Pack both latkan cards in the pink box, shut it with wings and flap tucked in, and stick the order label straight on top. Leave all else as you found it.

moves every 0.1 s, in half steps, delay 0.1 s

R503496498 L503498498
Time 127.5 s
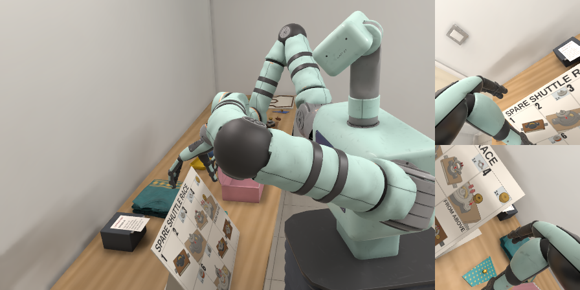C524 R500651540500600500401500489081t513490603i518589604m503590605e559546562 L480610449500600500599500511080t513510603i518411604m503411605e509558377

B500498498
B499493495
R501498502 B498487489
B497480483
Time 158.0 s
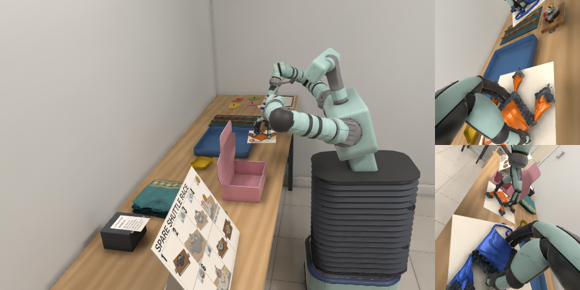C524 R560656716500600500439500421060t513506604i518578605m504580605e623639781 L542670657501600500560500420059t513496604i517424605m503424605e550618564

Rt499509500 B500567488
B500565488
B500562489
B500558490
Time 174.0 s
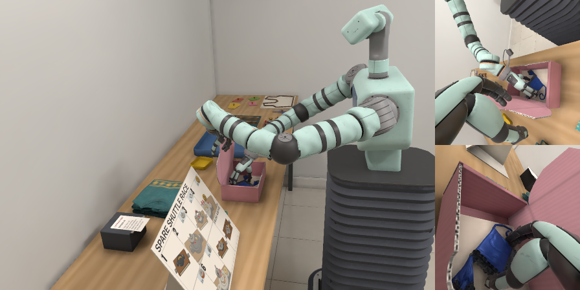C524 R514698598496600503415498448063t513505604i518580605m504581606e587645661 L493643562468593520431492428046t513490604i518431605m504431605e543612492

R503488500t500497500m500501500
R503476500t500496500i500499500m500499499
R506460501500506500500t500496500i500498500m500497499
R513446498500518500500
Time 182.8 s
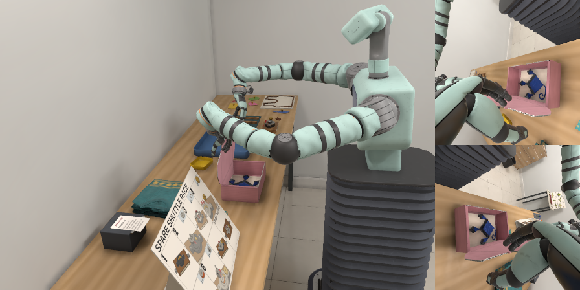C524 R512646644462592497532510406048t513509605i518569605m504569605e588602685 L493646563467592520430490430046t513490604i518431605m504431605e543613494

R488552487507488502500 L498552517494510505500
R493542480504492502500 L503540520497506502500
R496530475e484512479 L507530525498504501500
R497516470 L509516528
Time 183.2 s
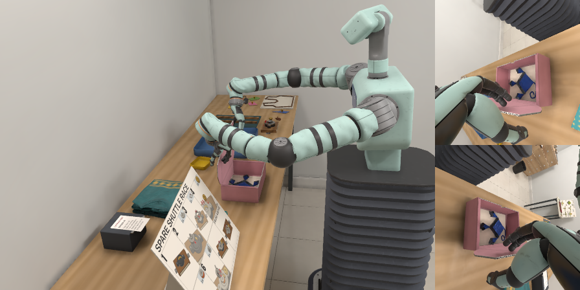C524 R508658641461592498540515410048t513509605i518569605m504569605e584609680 L491658567466592519424486436046t513490604i518431605m504431605e542619500

R496504468498504501500 L510504530501496502500
R498498474493514500500 L509498526507484500500
R501496482487526502500 L509496516513474498500
R507494490484532505500 L510494507518468497500
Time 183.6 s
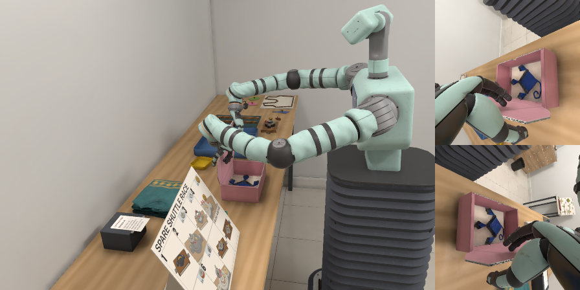C524 R507661635460592498536513407048t513509605i518569605m504569605e582610678 L493661573466592519427487433046t513490604i518431605m504431605e542621502

R511494494484532505500 L513494500518468497500
R512494496484532505500 L513494498518468497500
R512494496484532505500 L512494499518468497500
R512494496484532505500t501501500 L512494499518468497500
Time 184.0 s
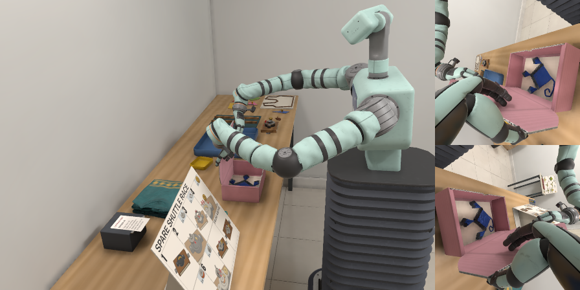C524 R508660633457590497511502401048t512509605i518569605m504570605e588612685 L495660574463590522446498416047t512491604i518431605m504431605e546625494

R511494494482532503500 L512494499518468497500m499500500
R511494494482532503500e523494520 L511494502516468498500
R510494493484532505500t503501500m499499501 L512494503515468496500
R508494491484532505500 L512494503518466497500t503500501m498500500
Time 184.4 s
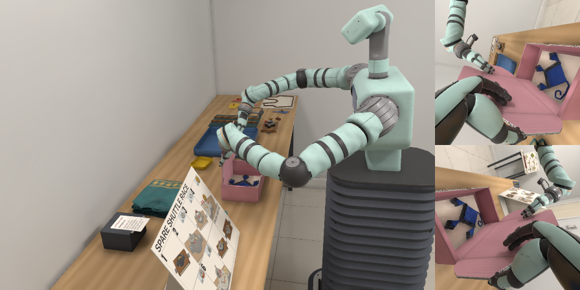C524 R510659632454588497487490401048t510509604i518569605m504570605e595612690 L497659575459588523468510406047t511491604i518431605m504430605e550629487

R510494490484530505500t504501500m498499501 L512494503518470497500t504500501m498500500
R508494494490520503500m498499500 L510496503510482497500
Rt505500500
Lt505499500
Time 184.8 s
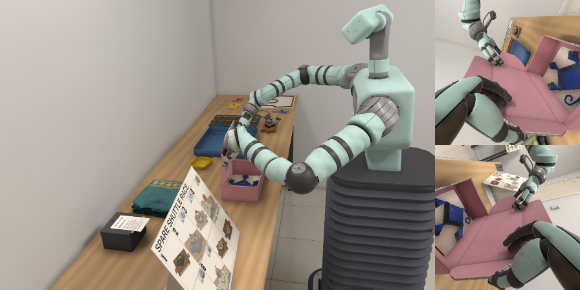C524 R511658630451587498468479408046t511510604i518569605m504568606e598609693 L499658575457587524488521403047t511491605i518431605m503431605e553632483

Rm499501500
hold
hold
R505498496500500497500t502501501i500497500m499497500 L506498501499500498500t502501500i500503500m500503500
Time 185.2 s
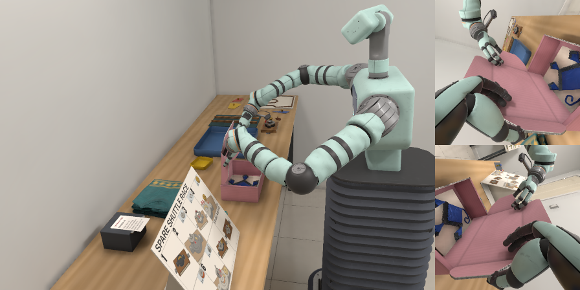C524 R511659630451587498468479408047t513509604i518569605m503568606e598609693 L498658575457587524488521403047t513491605i518431605m503431605e554632483

R505498494502500493500t500501500i500495500m500495500 L507498502495500496500t500501500i500505500m500505500
R505498494504500492500t500501500m500495500 L507498502494500495500i500505500
R505500494504500492500t500500499i500495500m500494500 L507498502494500495500i500505500m500505500
R507500492504500492500i500495500m500494500 L508498504494500495500t501500500i500505500m500505500
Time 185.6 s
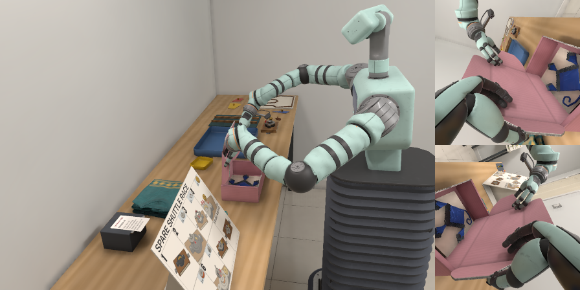C524 R511659630454589499467482407044t512508604i518565605m503564605e597608692 L499659576460589522488518402045t512493605i518435605m503435605e553630484

R507498492504500492500t501501500i500494500m500495500 L508500504494500495500t501500500i500505500m500505500
R505498494502498493500i500494500m500494500 L508500504494500495500i500505500m500505500
R506500495502498493500i500494500m500495500 L510498503494500495500t501499500i500505500m500505500
R505500494504500492500i500494500m500495500 L508498504494500495500i500505500m500505500
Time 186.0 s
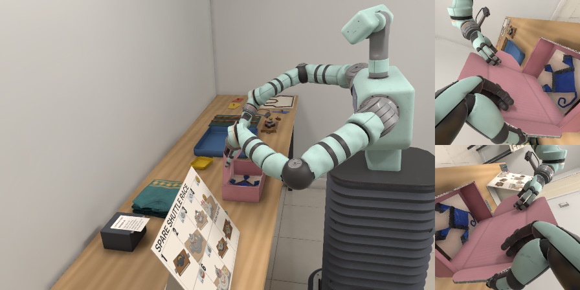C524 R512659628459591501467486406040t511506604i518558606m503557605e595606691 L501659576463591517488514402042t512495604i518441605m503441605e551629485

R505500494504500492500i500494500m500494500 L507500502492502493500i500505500m500505500
R507498492504500492500i500494500m500495500 L507500502492502493500t501498500i500505500m500505500
R507498492504500492500i500494500m500494500 L508498504494500495500i500505500m500505500
R507500492504500492500i500494500m500494500 L508498504494500495500i500505500m500505500
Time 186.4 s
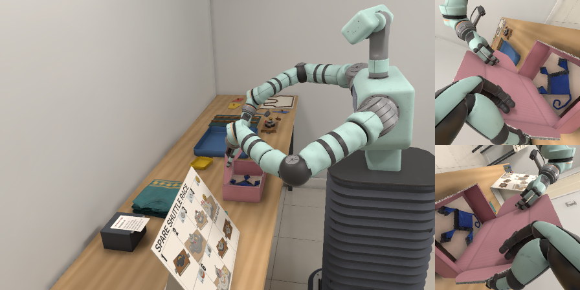C524 R513660628465594503467491406033t511505604i518551606m503551606e593605690 L502660577468594513488509401037t511497604i518447605m503447605e549627487

R507500492504500492500i500494500m500494500 L508498504494500495500i500505500m500505500
R505500494504498492500i500494500 L508500504494500495500i500505500m500505500
R505498494502498493500t502512500i500495497m500499498 L507500502494500495500i500505500m500505500
R504498495502500496500t502520499i499492495m500497497 L506498501i500505500m500505500
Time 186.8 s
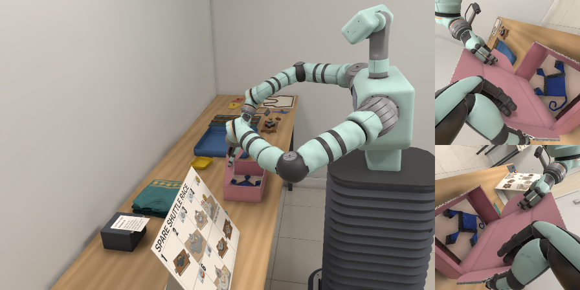C524 R514661626471596506467496406027t511505604i518545606m503544606e591604688 L503660577471596508488504401032t511497604i518453605m503453605e548625489

Rt503525497i499491494m500496497 Lt502492501i500502499m500501500
Lt502484500i500506497m500502498
Rt503519496i499492499m501494499 Lt502476498i499509495m500503497
Rm501493498 Lt502477497i499509495m500504497
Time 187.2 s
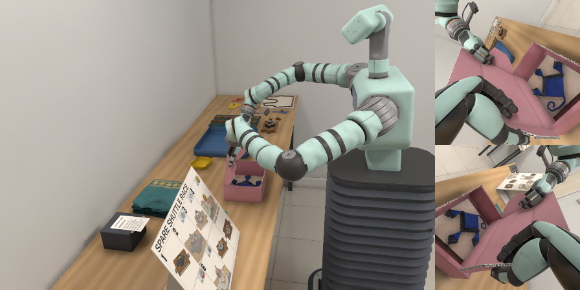C524 R515661626473596507467497406006t512519604i517535600m503541603e590603688 L504661577473596506487503401024t512494605i518458604m503457605e547624489

R503496498t501514496i499493498m501491497 Lt503478496i499509497m501508498
Rt502517496i498493496m500491498 Lt503482496i499508498m501507499
Rt502518495m500494498 Lm501508498
Rt503519495 Lt502484496i499506497m500510497
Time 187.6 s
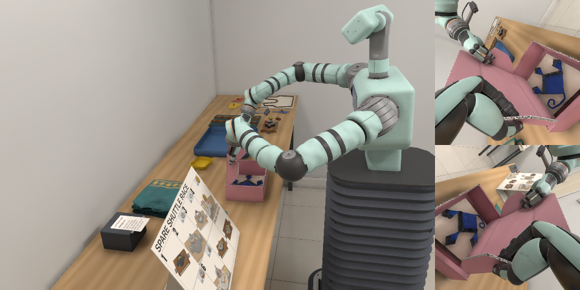C524 R515661626473596507467497406000t512522603i517532601m503537603e590603688 L504661577473596506487503401002t512479604i516468601m504460604e547624489

Ri499493496m500494497 Lt502482495m499509496
R503498498500500503500 L505498504501500502500
R507502492500500507500 L510500507502500506500t504480494
R516506488504500515500 L518502511502500513500
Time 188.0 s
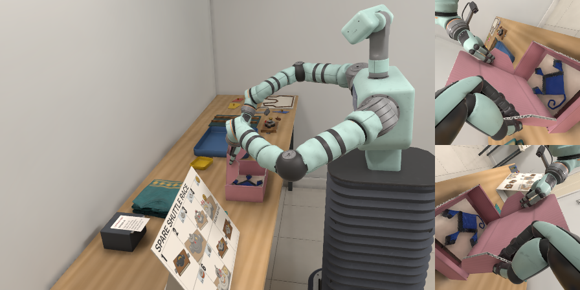C524 R515661626472596506468497405000t512523604i517532602m505536604e590603688 L504661578472596507487503401000t511479604i516470600m504463604e548625489

R525510486507500525500 L530508513504500525500
R532516486506500531500 L537512509507500532500
R533520487505500534500 L534514505508500534500t502481495m500503499
R527520489505500534500 L528516501508500534500
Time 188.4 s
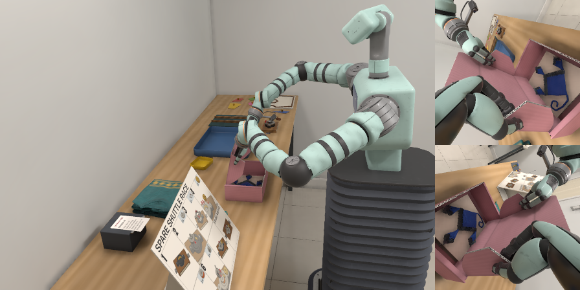C524 R519662623456589511468496405000t513523604i517532602m504534604e594604691 L509662579457590509487504401000t513479604i517468601m504467602e551629486

R524522492504498532500 L526518501507500532500
R521526494504498532500t501518494i499491495m500498498 L524520499507500532500t500481494i499508495m500501499
R519528495505500534500 L522522499507500532500
R518526494505500534500 L522522499505502534500
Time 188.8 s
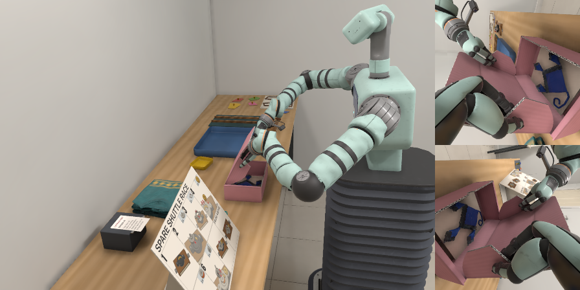C524 R524667622436576514470492405000t513523604i517533602m504534603e602618694 L514666579436576514486506401000t514478604i517467602m504467603e559639481

R518528494505500534500 L522524499505502534500
R516530495505500534500 L520524500507500532500
R515530496505500534500 L519524498507500532500
R512526496506500531500e549572478 L514522499506500531500t499482495i499509495m501500500
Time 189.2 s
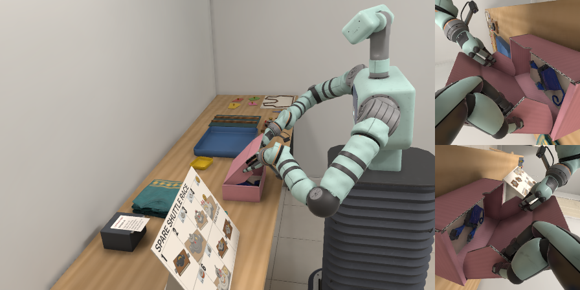C524 R527672621420558517472490404000t513522604i517532602m504534603e612636693 L517671578420558517484507402000t514478604i517467602m504467602e570651479

R508516497503500518500 L510512500503500518500
hold
hold
hold
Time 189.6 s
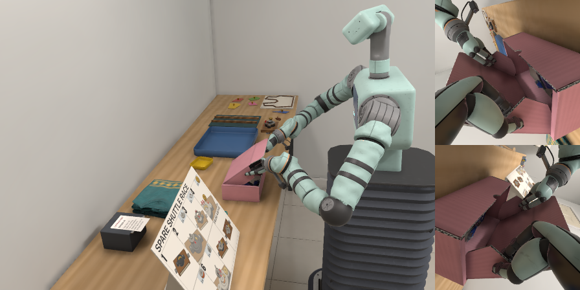C524 R528675621413546518474489404000t513522604i517533602m504534603e619645690 L519674578413546518483507402000t514478604i517467602m505467603e578658479

Lt498488497i499506497
L503496500t500497499i500501499
R501500502t501518495i498490494m500499500 Lt500501500i500499500m500499500
Lt500501500i500498501m501498500
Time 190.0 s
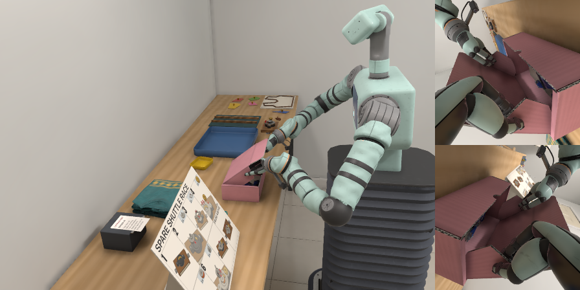C524 R528675621413546518474489404000t513523604i517533602m504534603e619645690 L519674578413546518483507402000t514480604i517468601m505467603e578658479

R501500502 Lt500500499i500497501m501497500
R501500502 Lt500500499i500497501m501497500
R501500502 Lt499502499i500488502m501490501
L502498499t499506499i500478503m502482502
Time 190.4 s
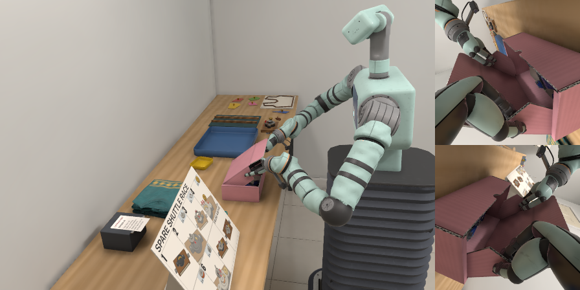C524 R528675622413546518474489404000t512523604i517533602m504535604e620645690 L519674578413546518483507402007t514485604i517467602m505464602e578658479

L501498494t498511500i501471503m500475503
L500496490t498516499i501471501m499474502
Rm500496498 L502496486t499517500i500479501m498478501
L508496484t500515499i500479499m499484500
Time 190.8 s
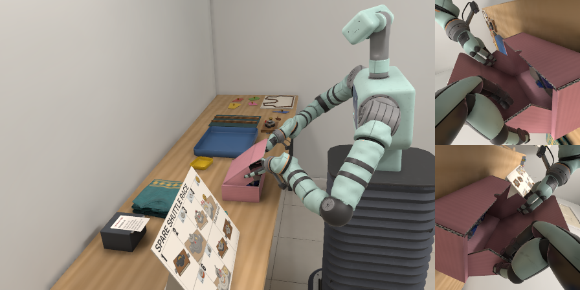C524 R528675622413546518474489404000t512523604i517532602m504535604e620645690 L519674577413546519483507402050t512498604i518435606m506436606e578657478

L525494483i500480499m498480499
L540488480502498499500i500484498m498483499
L536484458504490489500
L522482436507480477500t500501500i500497499
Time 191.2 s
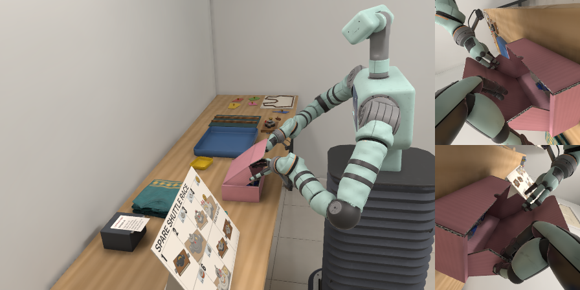C524 R528675622413546518474489404000t512523604i517532602m504535604e620645690 L525673572414547518485509402080t512510603i517413605m504413605e582657474

L504480426509472466500m500498500
L491476429511466459500
L481468459513464458500
L475460494513464458500
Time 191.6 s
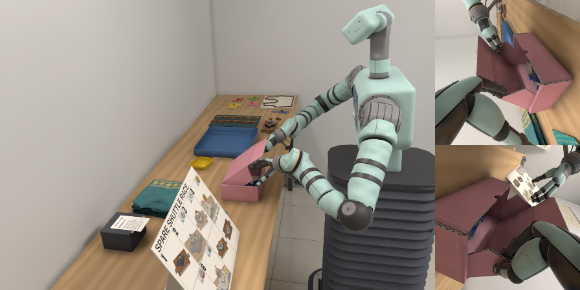C524 R528675622413546518474489404000t512523604i517533602m504535604e620645690 L525669557427568504510517402080t512511603i517411604m504410605e587653466

L473458511511464459500
L473458511511464459500
L474458509513464458500
L474458509511464459500
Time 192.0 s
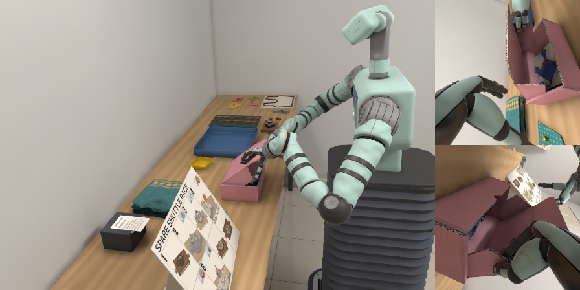C524 R528675622413546518474489404000t512523604i517533602m504535604e619645690 L520661558453588495541517411080t512511603i517411604m504410605e576652474

L472458509511466459500
L473462511513466458500
L477474523513464458500
L478488537511464459500
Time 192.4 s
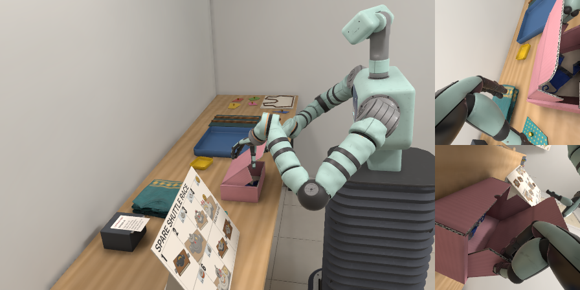C524 R528675622413546518474489404000t512523604i517533602m504535604e620645690 L515654561485599496568507427080t512511603i517411604m504410605e562646484

L478504554513466460500
Rt503516495m501495497 L482518569513466460500
L486526574514464459500
L484528575514464459500
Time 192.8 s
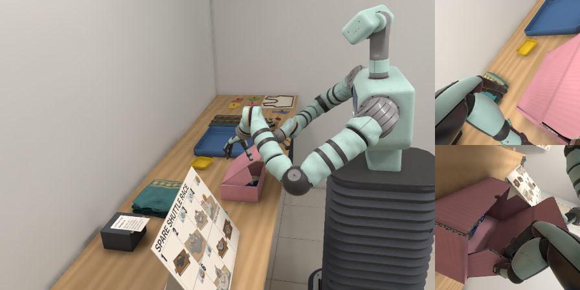C524 R528675622413546518474489404000t512523604i517533602m503535604e620645690 L511656574518598505584487447080t512511603i517411604m504410605e553641497

Rm501496497 L484530575513466460500
L486530574513466460500
L486530574514464459500
Rm500494496 L486534571514464462500
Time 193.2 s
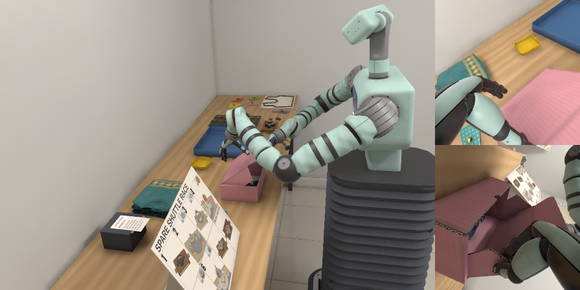C524 R528675622413546518474489404000t512523604i517533602m505535604e620645690 L508663591545587521587462468080t512511603i517411604m504410605e549639513

L489542561513470468500
L491548547509476476500
L495548524506486488500
Rm501495497 L499542506
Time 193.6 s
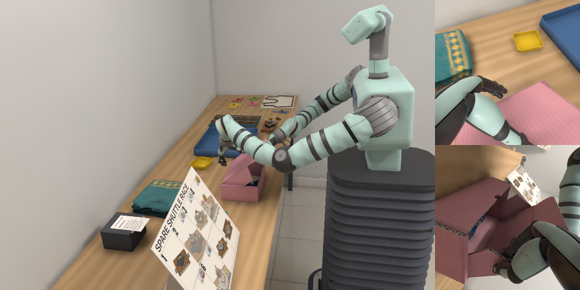C524 R528675622413546518474489404000t512523604i517533602m504535604e620645690 L506672604559572537581444482080t512511603i517411604m504410605e549639528

L502524499501498502500
hold
Rm501496498
hold
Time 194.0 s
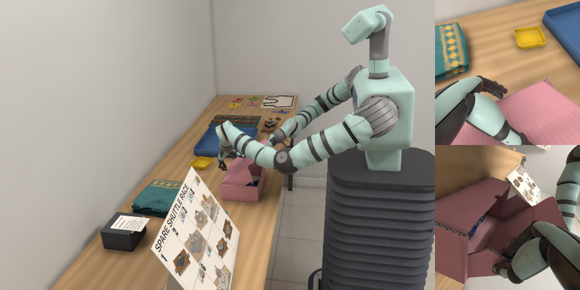C524 R528675622413546518474489404000t512523604i517533602m503535604e620645690 L506677605558572539581444483080t512511603i517411604m504410605e550641529

hold
Ri498489493m500494496
L500498497
hold
hold
